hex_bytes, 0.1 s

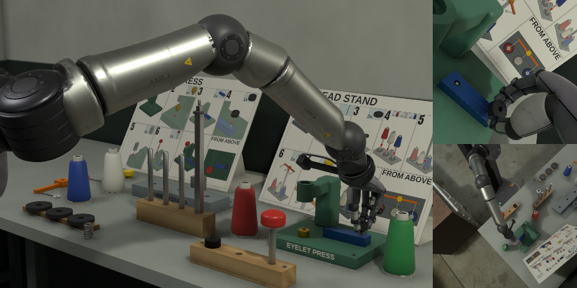R 274 398 1206, -1 100 3, 67 -2 74, 18, tips 11 24 104, 20 55 105, 6 55 105, -9 36 46. Base. Camera 461, 0 20 98, 100 -1 0

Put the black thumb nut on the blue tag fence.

800802815800800800F65800800800800800800800800800800800800800800800
